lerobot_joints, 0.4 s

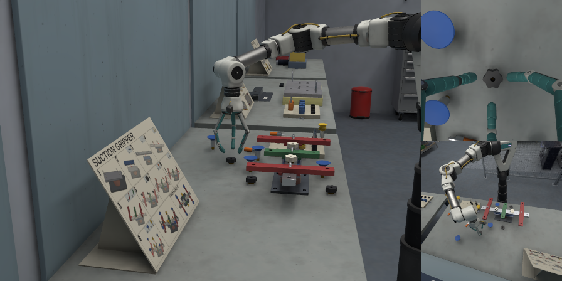R joints 84 55 -101 68 -87 73 -113, 593 -386 58, 0 1 -100, 60 -80 -1, 54, tips 0 -33 200, 29 16 199, -29 16 199. Torso joints 451. Base. Camera 1136 1337 603, -25 -93 -27, -97 26 0
{"j1.pos": 83.5, "j2.pos": 54.5, "j3.pos": -101.3, "j4.pos": 68.2, "j5.pos": -87.2, "j6.pos": 72.9, "j7.pos": -113.0, "grip.pos": 31, "thumb_x.pos": 0.0, "thumb_y.pos": -33.3, "thumb_z.pos": 199.6, "index_x.pos": 28.9, "index_y.pos": 16.4, "index_z.pos": 199.5, "middle_x.pos": -28.7, "middle_y.pos": 16.4, "middle_z.pos": 199.3, "t1.pos": 451.3, "forward.pos": 0.0, "left.pos": 0.0, "turn_left.pos": 0.0}

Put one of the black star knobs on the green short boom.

{"j1.pos": 81.6, "j2.pos": 53.2, "j3.pos": -101.5, "j4.pos": 66.3, "j5.pos": -87.6, "j6.pos": 71.0, "j7.pos": -114.4, "grip.pos": 31, "thumb_x.pos": 0.0, "thumb_y.pos": -33.4, "thumb_z.pos": 199.9, "index_x.pos": 29.2, "index_y.pos": 16.6, "index_z.pos": 199.5, "middle_x.pos": -29.1, "middle_y.pos": 16.7, "middle_z.pos": 199.5, "t1.pos": 451.2, "forward.pos": -0.1, "left.pos": 0.0, "turn_left.pos": 0.0}
